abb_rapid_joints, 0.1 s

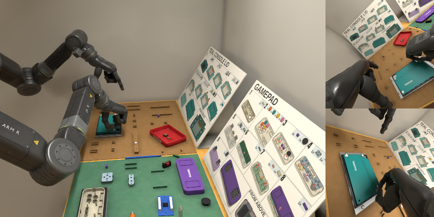R joints 44 4 -60 94 16 -83 41, 464 86 25, 0 0 -100, 92 39 0, 0, tips 17 39 105, 20 52 107, 6 44 66, -10 42 59, -21 40 53. L joints 33 37 -15 115 43 -93 13, 478 248 130, 0 0 -100, -96 29 0, 72, tips 15 12 123, 16 -106 123, 7 -43 75, -10 -41 66, -21 -38 59. Torso joints 332. Base. Camera 279 -889 538, 33 85 -41, 93 -36 -1
T_ROB_R: MoveAbsJ [44.5,4.4,-59.8,93.9,16.4,-82.7,41.4], vmax, fine, tool0;
T_ROB_R: g_MoveTo 0.0;
T_ROB_R: Set_thumb [17.2,39.2,105.3];
T_ROB_R: Set_index [19.5,51.5,106.8];
T_ROB_R: Set_middle [6.4,44.3,66.2];
T_ROB_R: Set_ring [-9.8,42.1,58.8];
T_ROB_R: Set_little [-21.4,40.4,53.2];
T_ROB_L: MoveAbsJ [33.0,36.9,-15.4,114.6,43.5,-92.8,13.4], vmax, fine, tool0;
T_ROB_L: g_MoveTo 71.9;
T_ROB_L: Set_thumb [14.7,12.3,122.9];
T_ROB_L: Set_index [15.6,-105.9,123.4];
T_ROB_L: Set_middle [6.6,-43.3,74.5];
T_ROB_L: Set_ring [-9.6,-40.5,66.2];
T_ROB_L: Set_little [-21.1,-38.5,59.2];
Set_torso [332.4];
Set_base [0.0,0.0,0.0];

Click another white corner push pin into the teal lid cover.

T_ROB_R: g_MoveTo 0.2;
T_ROB_R: Set_thumb [17.7,40.2,104.7];
T_ROB_R: Set_index [20.0,50.3,106.6];
T_ROB_R: Set_middle [6.4,44.3,67.6];
T_ROB_R: Set_ring [-9.9,42.2,59.1];
T_ROB_R: Set_little [-21.4,40.6,54.8];
T_ROB_L: g_MoveTo 71.8;
T_ROB_L: Set_thumb [14.8,12.4,123.2];
T_ROB_L: Set_index [15.8,-106.4,123.1];
T_ROB_L: Set_middle [6.6,-43.3,74.6];
T_ROB_L: Set_ring [-9.6,-40.5,66.4];
T_ROB_L: Set_little [-21.0,-38.4,58.7];
